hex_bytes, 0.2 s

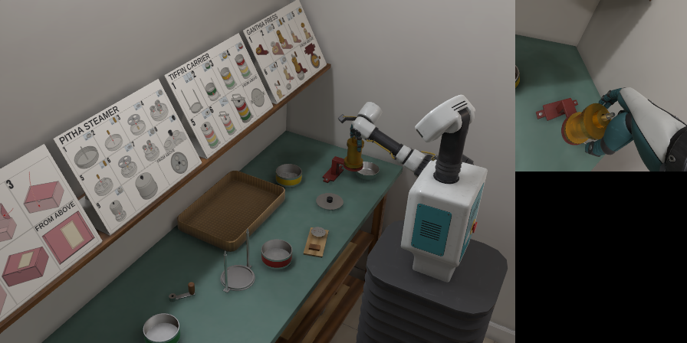R 404 1265 2042, 3 100 2, -7 -1 100, 79, tips 15 -1 124, 24 93 125, 6 93 126, -10 41 61, -22 40 56. Base. Camera 1457, 0 57 82, 100 0 0

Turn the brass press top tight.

8077F17F98037F530F31F80380D800800800800800800800802805816801800810800800800
